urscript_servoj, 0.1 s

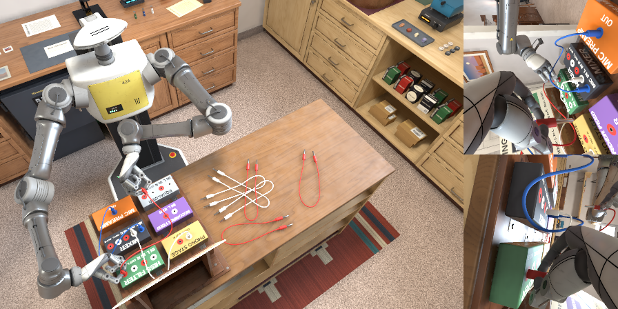R joints 60 42 -31 48 123 -85 -145, 775 -241 70, 58 62 -53, -70 71 6, 0, tips 18 40 121, 19 62 123, 7 48 68, -11 47 60. L joints 82 31 -76 127 23 -91 26, 574 -65 208, 75 31 -59, -39 92 0, 2, tips 17 -37 122, 19 -62 124, 7 -48 69, -11 -46 61. Torso joints 674. Base. Camera 1204 -51 1288, -48 27 -83, 46 89 2
servoj([1.0519, 0.7372, -0.5423, 0.8328, 2.1437, -1.4891, -2.5295]) # right
rq_move(255) # right
set_thumb([0.018, 0.040, 0.121]) # right
set_index([0.019, 0.062, 0.123]) # right
set_middle([0.007, 0.048, 0.068]) # right
set_ring([-0.011, 0.047, 0.060]) # right
servoj([1.4306, 0.5390, -1.3240, 2.2225, 0.4041, -1.5863, 0.4551]) # left
rq_move(250) # left
set_thumb([0.017, -0.037, 0.122]) # left
set_index([0.019, -0.062, 0.124]) # left
set_middle([0.007, -0.048, 0.069]) # left
set_ring([-0.011, -0.046, 0.061]) # left
set_torso([0.674])
set_base([0.000, 0.000, 0.0000])

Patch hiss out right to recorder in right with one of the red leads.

servoj([1.0502, 0.7222, -0.5465, 0.8043, 2.1351, -1.4957, -2.5443]) # right
set_thumb([0.021, 0.066, 0.109]) # right
set_index([0.025, 0.037, 0.107]) # right
set_ring([-0.011, 0.047, 0.061]) # right
servoj([1.4315, 0.5393, -1.3220, 2.2157, 0.4081, -1.5803, 0.4516]) # left
rq_move(255) # left
set_thumb([0.019, -0.041, 0.121]) # left
set_index([0.020, -0.057, 0.122]) # left
set_torso([0.673])
set_base([0.000, 0.000, -0.0001])
